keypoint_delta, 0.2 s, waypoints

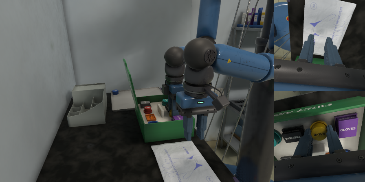R 134 364 719, 0 100 0, 14 1 -99, 33. L 144 310 463, 0 100 0, -99 0 -14, 26. Base. Camera 432, -2 35 94, 100 5 0

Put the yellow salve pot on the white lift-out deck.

R500500500498501515502500485 L500500500 B500500500
